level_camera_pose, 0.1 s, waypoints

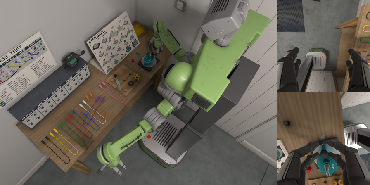R 184 1225 1020, 0 100 1, 65 1 -76, 23, tips 18 -20 147, 18 19 146, -18 20 146, -18 -20 147. L -94 1119 166, 0 100 1, -79 -1 62, 126, tips 18 74 147, 18 -74 147, -18 -74 147, -18 74 147. Base. Camera 1309, 4 88 47, 100 -4 0
R546806505500600501565501424023t500500500i500500500m500500500r500500500 L476780291500600501421499562126t500500500i500500500m500500500r500500500 B500500500

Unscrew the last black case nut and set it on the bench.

R547806502500600500498500400014t500505500i500496500m500492500r500505500 L476780291500600500422500562126 B501500500
